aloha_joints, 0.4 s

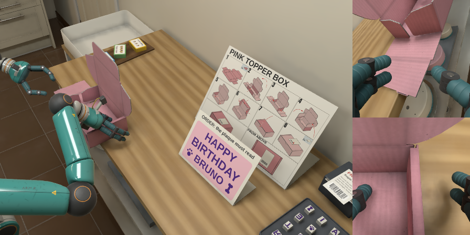R joints 80 42 -44 116 30 -104 153, 586 -104 38, 66 -7 -74, 1 -99 10, 99, tips 0 -59 145, 12 58 147, -12 58 147. L joints 14 54 21 131 87 -54 30, 461 242 59, 60 -69 -41, -76 -35 -54, 50, tips 0 34 146, 12 -33 146, -12 -33 147. Torso joints 390. Base. Camera 282 -934 912, 41 60 -69, 83 -56 0
[0.240, 0.936, 0.363, 2.287, 1.519, -0.951, 0.528, 0.39, 0.000, 0.034, 0.146, 0.012, -0.033, 0.146, -0.012, -0.033, 0.147, 1.401, 0.728, -0.760, 2.019, 0.516, -1.818, 2.663, 0.79, 0.000, -0.059, 0.145, 0.012, 0.058, 0.147, -0.012, 0.058, 0.147, 0.390, 0.000, 0.000, 0.000]

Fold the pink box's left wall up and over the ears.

[0.200, 0.911, 0.346, 2.303, 1.384, -0.913, 0.548, 0.40, 0.000, 0.034, 0.146, 0.012, -0.033, 0.146, -0.012, -0.032, 0.147, 1.416, 0.712, -0.742, 1.996, 0.570, -1.847, 2.647, 0.80, 0.000, -0.059, 0.145, 0.012, 0.057, 0.146, -0.012, 0.058, 0.147, 0.390, 0.000, 0.000, 0.000]
